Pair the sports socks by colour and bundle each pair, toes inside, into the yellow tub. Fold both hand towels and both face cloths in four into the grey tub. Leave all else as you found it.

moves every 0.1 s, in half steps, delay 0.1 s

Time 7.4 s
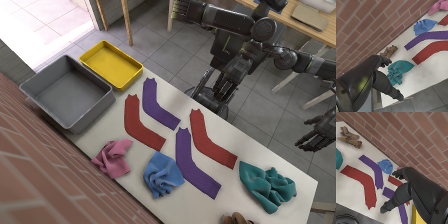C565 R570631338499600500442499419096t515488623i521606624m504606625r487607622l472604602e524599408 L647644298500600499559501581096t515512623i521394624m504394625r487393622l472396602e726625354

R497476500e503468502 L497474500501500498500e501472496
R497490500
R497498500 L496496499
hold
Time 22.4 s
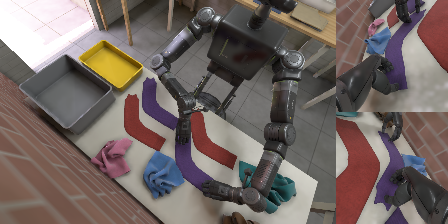C565 R538717315500600500500500400045t515517624i521577625m504577625r488577622l473580610e503681409 L571717249500600500595500469045t515483624i521423625m504423625r488423622l472420609e635661303

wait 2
Rm500499500
hold
Ri500499500 Lm499499500
R500502503 L500500503
R500504503m499500500 L500502503t499500500
hold
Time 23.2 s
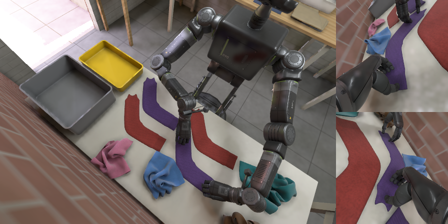C565 R538718315500600500500500400045t515517624i521577625m504577625r488577622l473580610e503681409 L571718249500600500595500469045t515483624i521424625m504423625r488423622l472420609e634661303

R500504503 L500502503i501499501
Ri501500501
Lm500499501
Rm500500501 Lt500499500
R500504503502502499500
Lm501499500
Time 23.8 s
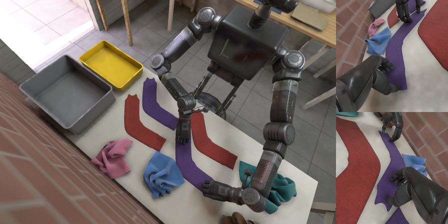C565 R538718315500600500500500400045t515517624i521576626m504577625r488577622l472580610e503682409 L571718249499600499595500469045t515483624i521424626m504423625r488423622l472420609e634661303

R500504503500500500500t499500501i500501500 Li500498500
L501502504
R500502503497500500500m500501500 L501500504501502502500
hold
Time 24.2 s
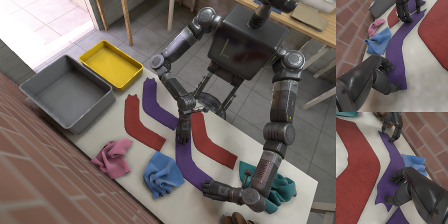C565 R538718315500600499499499400044t515517625i521576626m504576626r488577622l473580610e503682409 L571718249499600500595500469045t515483624i521423626m504423625r488423622l472420609e634661303

hold
Rt500500499i500501499m501500500 Li500499499
Rt500504499i500498499m500499500r500495500l500496500 Lt501499500i500501499r500504500l500505500
Rt501508498i500495499m500498499r500493500l500492500 Lt501490499i500506499m500503499r500506500l500506500
Rt501514498i500492499m500496499 Lt502481497i499510499m500505499
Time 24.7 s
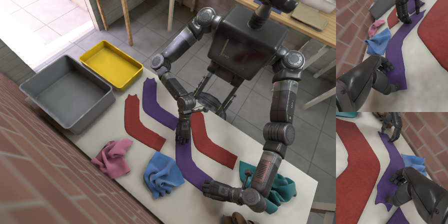C565 R538718315500600499499499400044t515517624i521576625m504577625r488576622l472579610e503682409 L571718249499600500595501469045t515483624i521423625m505422625r488423622l472421609e634661303

Rt501519496i500490499m500495499 Lt502475494i499514498m500507499l500503500
R500500500t502524494i499487498m500493499r500498500 Lt502475492i499515497m500509498r500504500l500504500
Rt501517495m500493499r500497500l500497500 L498498504t501488496i500510498m500507499r500505500l500505500
R500500497i500492498m500494499r500495500l500495500 L495498504t500498501i500504500m500505500r500506500l500506500
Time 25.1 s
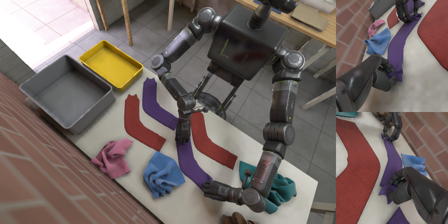C565 R538718314500600498499498400016t516538620i521565624m504571624r488570622l472572610e503682410 L571718250499600500595501469009t517458619i520437623m505430624r488429622l472427609e634661303

R500498497t500499501i500497500m500496500r500494500l500494500 L494496505t499506503i500501501r500506500l501506500
R499498496t499496502r500495500l500495500 L494496505t499505503m500502501r500505500l501505500
R499498496t499495503i500499501r500496500l500496500 L494498505t499506503r500504500l500504500
R501498494t500501500i500497499m500497500r500497500l500497500 L494498505t500501501i500501500m500502500r500503500l500503500
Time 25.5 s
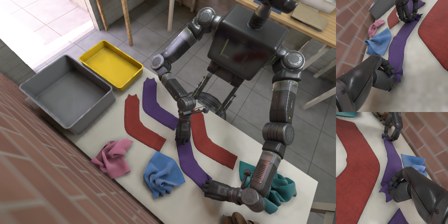C565 R538718313500600498499498400004t517543619i521560623m504565624r488564622l472566610e503682409 L570718250499600500595501469006t516459620i520440624m505435624r488437622l473435609e633661303

R501498494t500502500i500498500l500498500 L494498505r500503500l500503500
R501498494t501511496i500494498m500496499r500498500l500498500 L493498508t501493497i500505499m500504499
R499498496t501513495i500492498m500496499r500498500 L493498508t501489496i500506498m500504499
R499498496t502519491i500488496m500494499r500498500l500498500 L494498505t502482492i500510496m500506498r500501500l500501500
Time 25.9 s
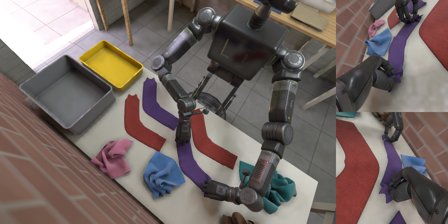C565 R538718312500600498499498400002t516543620i521558623m504562623r488561622l472563610e504682407 L568718250499600500595501469004t516459621i520442623m505438624r488440622l473439609e632661303

R499498496t503519490i499487495m500494499r500498500l500498500 L494498505t503480490i500512495m500506498r500501500l500501500
R499500496t503519491i499485495m500495499r500497500l500497500 Lt503480489i500513495m500506498r500502500l500502500
R500500497i499485494m500495499 L496498505t502479489i499514495
Rt504517491i499484493m500495498r500497500l501497500 Lm500506499r500502500
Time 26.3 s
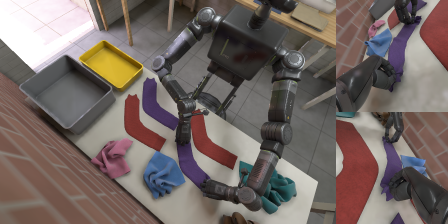C565 R538718311500600498499498400000t515549618i521558624m504558623r488558622l472560610e504682406 L567718251499600500595501469000t517455620i521442624m505441623r488442622l472440609e631661304

R500500500t504516492i499484494m501494498r500497500l501497500 L498498504i499515495l500501500
Rt504516492 Lt503479489i499516494m500506498r500502500l500502500
Rt504518491i499483493 Lt503478489i499517493m500507497r500502500l500502500
Rt503519490i498482493m500494498r500499500l500498500 Li499517493l500502500
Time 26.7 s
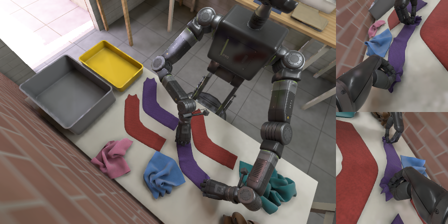C565 R538718310500600498499498400000t515549619i522557625m505556623r488554622l473556610e505681406 L567718251499600500595501469000t516455620i521442624m504443624r488444622l472442609e631661304

Rr500499500 L500500503i500518493
R501500502r500498500 Lr500501500l500501500
Rt504515491i497486494m500495498l500499500 Lt503478488m501507497l500501500
L500500503r500501500l500501500
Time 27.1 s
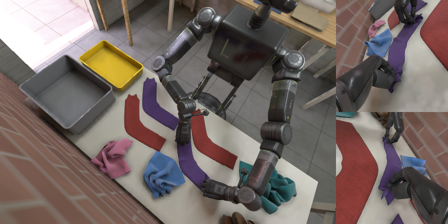C565 R538718310500600498499498400000t515554618i523552624m504554623r488553622l473555610e505681406 L567718251499600500595501469000t515454620i519441625m504443624r488446622l472444609e631660304

Rr500499500 Li501519492
Rt504515492l500499500
Rm501495498 Lt503477488m500508497r500501500
Rt504516491
Ri496487494m501494498r500499500 Ll500501500
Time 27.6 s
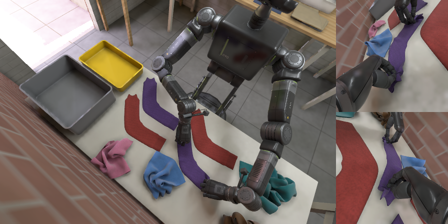C565 R538718310500600498499498400000t515554618i524551624m504554623r488552622l473553610e505681406 L567718251498600500595502469000t518454621i523442625m505444624r488447622l472445609e630660304

Rl500499500
Li497520492r500501500
Ri496486493 Lt502477487
Lt502478488m500503499l500501500
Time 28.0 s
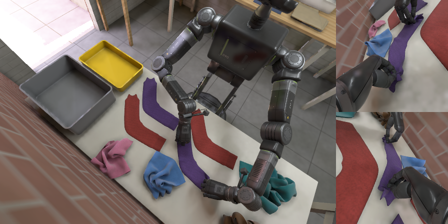C565 R538718310500600498499498400000t515554618i523551624m504554624r488551622l472552610e505681406 L567718251498600500595502469000t518452620i523442625m505449622r488447622l472445609e630660304

Rt505516491i498485493 Lt503484491m500503499r500501500
Rt507518490
Lt499510506i497502501m500500503r500505500l501505500
hold
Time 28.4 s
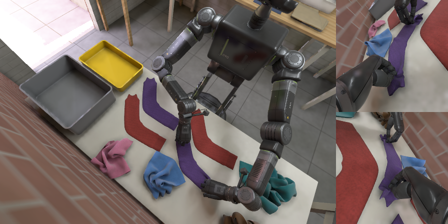C565 R538718310500600498499498400000t512553619i518553624m504555624r488551622l472552610e505681406 L567718251499600500595501469000t515447618i524446624m504449622r488449622l472447609e630660304

Lt500508505i498503500m500501502
Rm501492497 Lt500504503i499507499m500503501
Lt500503503m500503501
R501492502 L500494503t500502502i499508498
